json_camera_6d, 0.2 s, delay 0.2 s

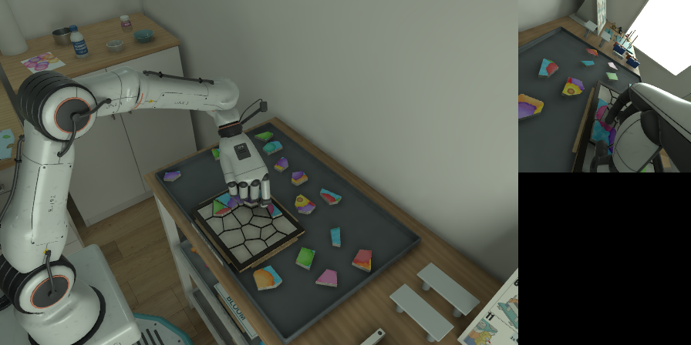R -11 70 1077, 5 73 69, 41 61 -68, 22, tips 24 37 155, 24 97 157, 9 64 89, -14 60 80, -31 59 73. Base. Camera 807, -3 -74 -68
{"arm": {"position": [-0.011, 0.070, 1.077], "rotation": [0.910, -0.318, 0.265, 0.410, 0.610, -0.678], "gripper": 0.022, "thumb": [0.024, 0.037, 0.155], "index": [0.024, 0.097, 0.157], "middle": [0.009, 0.064, 0.089], "ring": [-0.014, 0.060, 0.080], "little": [-0.031, 0.059, 0.073]}, "base": [0.000, 0.000, 0.000]}

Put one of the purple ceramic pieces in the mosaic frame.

{"arm": {"position": [-0.010, 0.075, 1.081], "rotation": [0.911, -0.319, 0.263, 0.409, 0.607, -0.681], "gripper": 0.007, "thumb": [0.024, 0.039, 0.155], "index": [0.024, 0.095, 0.157], "middle": [0.009, 0.064, 0.089], "ring": [-0.014, 0.060, 0.079], "little": [-0.030, 0.059, 0.073]}, "base": [0.000, 0.000, 0.000]}
